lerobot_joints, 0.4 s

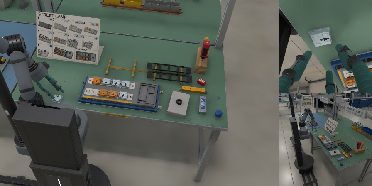R joints -86 57 28 124 -51 63 103, 327 145 68, -5 -54 -84, 90 34 -28, 64. Torso joints 688. Base. Camera -782 -449 1453, 65 6 -76, 14 -99 3
{"j1.pos": -85.6, "j2.pos": 56.9, "j3.pos": 27.7, "j4.pos": 123.5, "j5.pos": -50.9, "j6.pos": 63.2, "j7.pos": 102.9, "grip.pos": 50, "t1.pos": 687.9, "forward.pos": 0.0, "left.pos": 0.0, "turn_left.pos": 0.0}

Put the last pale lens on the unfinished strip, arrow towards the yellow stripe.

{"j1.pos": -86.1, "j2.pos": 57.6, "j3.pos": 29.7, "j4.pos": 124.0, "j5.pos": -51.0, "j6.pos": 59.9, "j7.pos": 105.5, "grip.pos": 50, "t1.pos": 687.9, "forward.pos": 0.0, "left.pos": 0.0, "turn_left.pos": 0.0}
